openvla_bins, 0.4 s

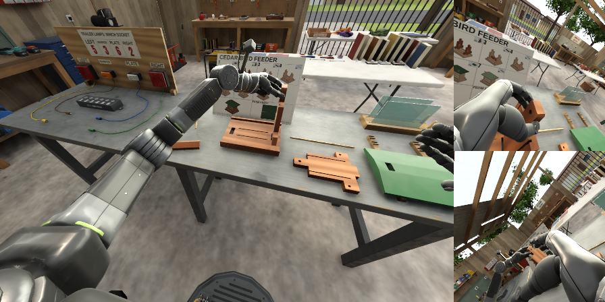R 359 7 258, -90 -37 25, 44 -76 47, 96, tips 15 -12 123, 21 106 124, 4 106 125, -13 107 122, -28 104 102. L 194 -210 559, 88 46 14, -24 68 -69, 31, tips 15 -24 124, 24 -70 125, 6 -70 125, -10 -43 56, -22 -42 51. Base. Head 16 40. Camera 480, -3 -70 -71

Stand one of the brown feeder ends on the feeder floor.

128 128 128 128 128 128 255 128 128 128 128 128 128 128 128 128 128 128 128 128 128 128 130 134 133 131 126 129 44 128 128 128 128 128 128 128 128 128 128 128 128 128 128 128 128 128 128 128 128
